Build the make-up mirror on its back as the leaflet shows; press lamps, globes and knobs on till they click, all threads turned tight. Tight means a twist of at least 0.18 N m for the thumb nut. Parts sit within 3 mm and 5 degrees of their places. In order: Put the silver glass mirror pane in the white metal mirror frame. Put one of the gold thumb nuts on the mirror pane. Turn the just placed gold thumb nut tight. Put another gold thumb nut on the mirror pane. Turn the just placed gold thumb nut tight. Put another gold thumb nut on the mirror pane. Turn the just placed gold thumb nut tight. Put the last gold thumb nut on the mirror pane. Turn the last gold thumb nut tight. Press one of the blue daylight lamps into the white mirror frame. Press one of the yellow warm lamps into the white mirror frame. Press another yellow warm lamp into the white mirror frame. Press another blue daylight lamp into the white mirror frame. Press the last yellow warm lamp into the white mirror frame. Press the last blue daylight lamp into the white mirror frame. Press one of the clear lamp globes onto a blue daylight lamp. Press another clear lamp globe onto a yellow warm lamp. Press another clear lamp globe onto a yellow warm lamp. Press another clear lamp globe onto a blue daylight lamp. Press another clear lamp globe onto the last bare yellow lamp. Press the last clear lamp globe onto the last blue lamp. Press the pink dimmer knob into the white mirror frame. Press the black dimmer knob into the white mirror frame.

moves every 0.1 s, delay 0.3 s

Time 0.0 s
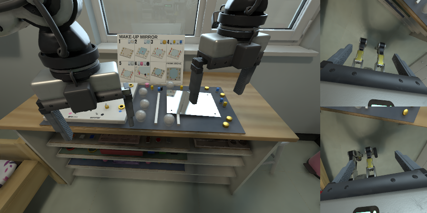C539 R533547315499600500595501531110e602504295 L471556297500600500595500531110e405512270 E482539

hold
E510506
E534519
E563536
E580546
E576543
E552529
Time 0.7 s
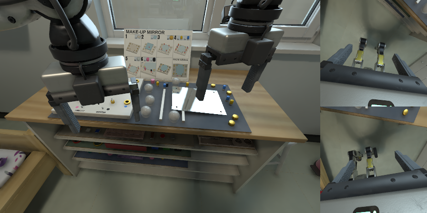C542 R540546313499600500597501524110e607503288 L476555299500600500597500524110e408511277 E487542

hold
hold
hold
hold
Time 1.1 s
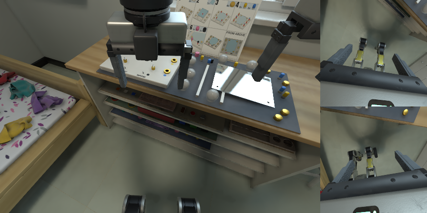C551 R562543300500600500600500494110e620499257 L498551306500600500600500495110e426507304 E503551

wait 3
R500495500e500495500 L500495500e500495500
R500487500e500487500 L500487500e500487500
R500479500e500480500 L500479500e500480500
R500475500e499477500 L500475500e500477500
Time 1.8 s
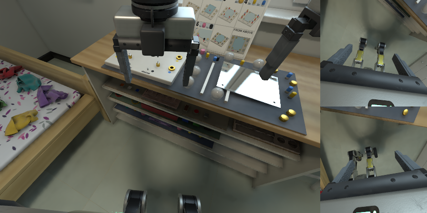C552 R564543299500600500600501492110e620499255 L499551306500600500600500493110e428507306 E505552

R500474500e499477500 L500474500e501476499
R500477500e500479500 L500477500e500478500
R500483500e501480500 L500483500e500481501
R500491500e501486500 L500491500e500487501
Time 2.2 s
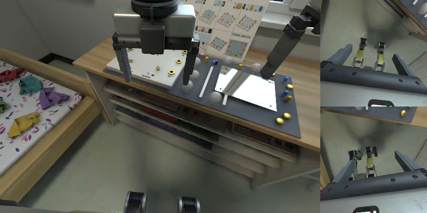C552 R564542299500600500600500492110e620499255 L499550306500600500600500493110e428507306 E505552

L500498500
hold
hold
hold
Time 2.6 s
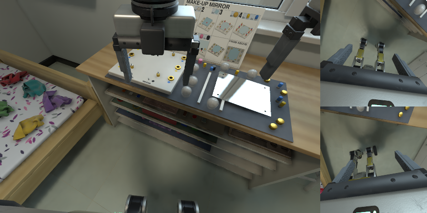C552 R564543299499600500600501492110e620499255 L499551306500600500600500493110e428507306 E505552

hold
R499500500
R497502499499501502500
R492504498498503505500
R488506497497506508500
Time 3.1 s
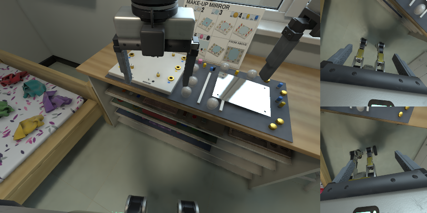C552 R564543299500600500600501492110e620499255 L499551306500600500600500493110e428507306 E505552

R483508496496508510500
R478508494494510513500e501503500
R473508494492513516500e501503499
R470507493490516518500e502505499
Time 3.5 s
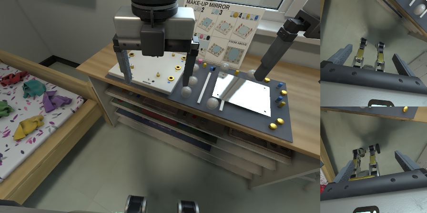C552 R560545298491600497599509486110e621501255 L499551306500600500600500493110e428507306 E505552

R467505493487519520500e503508500
R464502495484523522500e504509499
R462498497481526523500e504510499
R462494501477529523500e505511499
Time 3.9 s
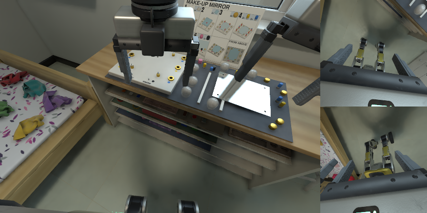C552 R550548295470595490591525468110e621502255 L499551306500600500600500493110e428507306 E505552

R464491506474532524500e504511499
R469489513470536525500e504511497
R475487521466538524500
R482489529462540524500
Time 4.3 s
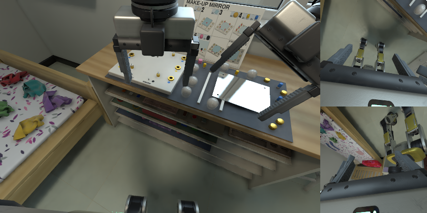C552 R532547294432572484555535424110e623507255 L499551306500600500600500493110e428507306 E505552

R491495537459542524500
R501503543456543523500e505512495
R511510547453544522500e503508496
R516513549450545523500e502506499
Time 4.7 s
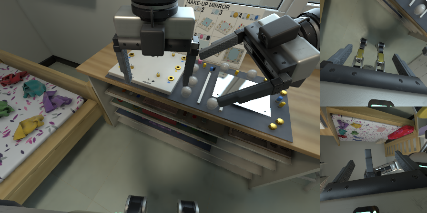C552 R522542302409542499503503400110e625511254 L499551306500600500600500493110e428507306 E505552

R517511547449543524500
R516510543450540524500
R516514537451539524500
R518520529452539523500
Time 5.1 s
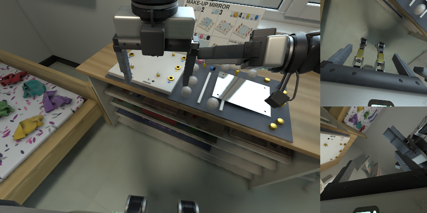C552 R526546324413523543456426449110e625515254 L499551306500600500600500493110e428507306 E505552

R520527519453539521500
R521532510455539519500
R520536500457538516500
R519537490460538514500e493494511
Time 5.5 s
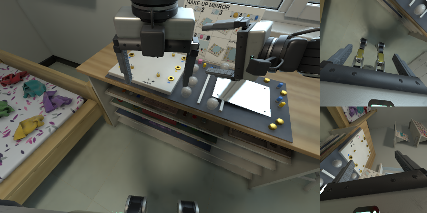C552 R533552338432534565477406525110e624513258 L499551306500600500600500493110e428507306 E505552

R519535482462537511500e492491510
R518532475464535507500
R516529470467533504500
R513525467470531502500
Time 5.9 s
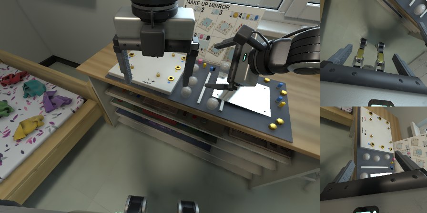C552 R542569337461568563536448578110e620510264 L499551306500600500600500493110e428507306 E505552

R511519465473528500500
R510514466476525498500
R509510467479522497500
R508507470481519496500
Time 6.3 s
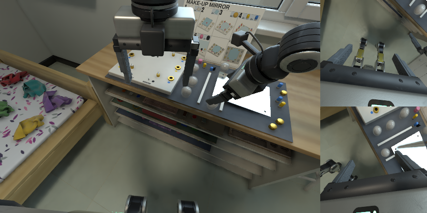C552 R549581324482591538574487566110e617508267 L499551306500600500600500493110e428507306 E505552

R506504474484516496500
R505502479488513496500
R504501483491509497500
R503500488493506498500
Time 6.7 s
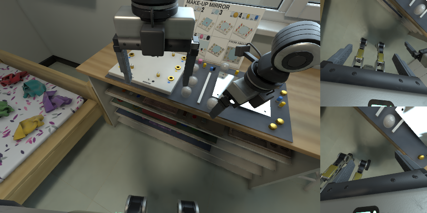C552 R552584311493599515590499544110e615507269 L499551306500600500600500493110e428507306 E505552

R501500494496503498500
R500500498
R500500500500500500500
hold
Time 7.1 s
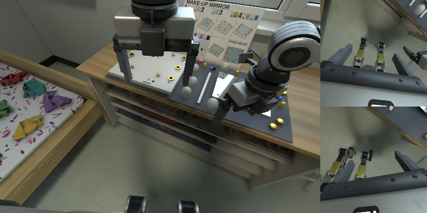C552 R554585304499600501596500529110e614506270 L499551306500600500600500493110e428507306 E505552

R500500500
B501500500
B508500497
B520500491
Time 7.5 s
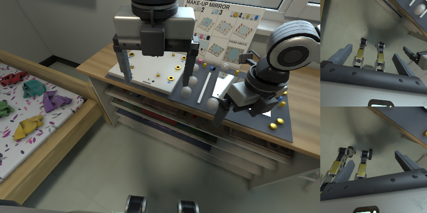C552 R554585303500600500596500528110e614506271 L499551306500600500600500493110e428507306 E505552

B534500485
B546499480
B555499476
L501500501 B561498474
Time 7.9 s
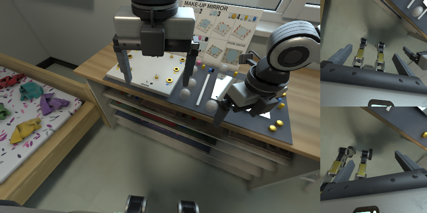C552 R554585303500600500596500529110e614506271 L499551306500600501600500493110e428507306 E505552

B563498473
B561498474
B557499475
B550499478
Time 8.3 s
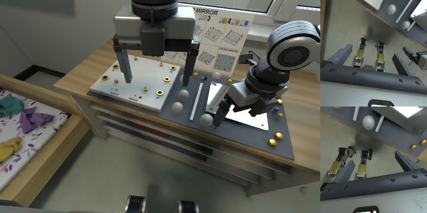C552 R554585303500600500596500529110e614506271 L499551306500600500600500493110e428507306 E505552

L500500499 B540500483
B527500488
B514500494
B504500494
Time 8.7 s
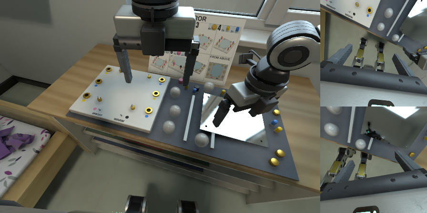C552 R554585303500600500596500529110e614506270 L499551306500600500600500493110e428507305 E505552

B502500485
B505500471
B509499457
R501501501 B511499445
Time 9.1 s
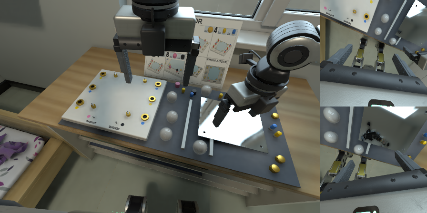C552 R554585303500600500596500529110e614506271 L499551306500600500600500493110e428507306 E505552

L501500500 B513499436
R501500499 B514499429
B515499426
B515500427
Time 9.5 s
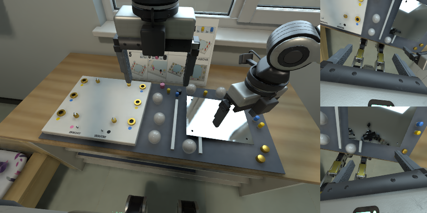C552 R554585303500600500596500529110e614506271 L499551306500600500600500493110e428507306 E505552

B514500431
B513499437
B511499446
B508499457
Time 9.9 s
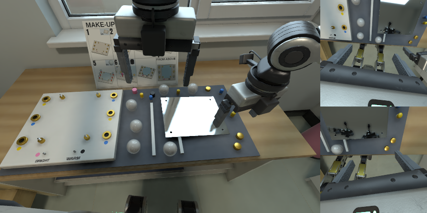C552 R554585303500600500596500529110e613506273 L499551306500600500600500493110e426507303 E505552

B505500471
B503500486
R499500501 L499500500
R499500501
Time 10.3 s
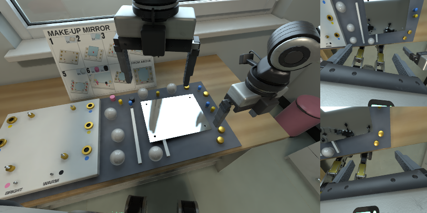C552 R554585303500600500596500529110e614506270 L499551306500600500600500493110e428507306 E505552

hold
hold
hold
R487501501500500501462 L502501514500484500500
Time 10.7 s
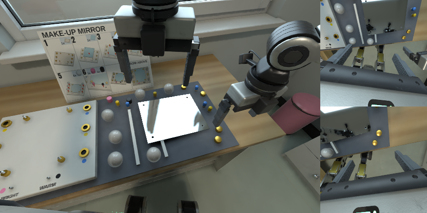C552 R554585303500600500596500529110e614506271 L499551306500600500600500493110e428507306 E505552

R472503502499500502500 L503503528500468501494
R461508504499500503500 L504506537500458501500
R455513505499500504500e468501532 L505509540500454501500
R454520504499500504500 L505513541500452501500
R457527503 L505517540501451502500
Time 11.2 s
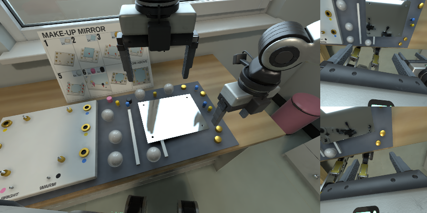C552 R547586304498600499596502529072e607506278 L500552314499600500597501523104e430507306 E505552

R465534503500500502500 L505520538502451502500
R472538503 L504523536502451501500
R483537502e478520516 L504527534502451501500e518508504
R491531501 L504530532502451502500
